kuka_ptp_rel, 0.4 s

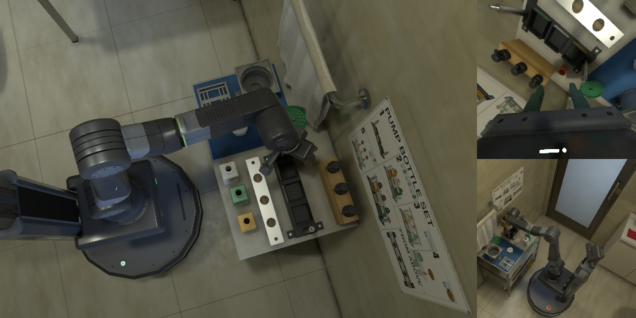R joints -7 24 71 -10 65 -35, 630 -33 939, 37 -11 -92, -63 70 -34, 51. Torso joints 218. Camera 417 -222 1984, 4 20 -98, 97 -22 0

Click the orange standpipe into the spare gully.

PTP_REL {A1 3.51, A2 -2.97, A3 4.56, A4 2.10, A5 -0.66, A6 -31.10}
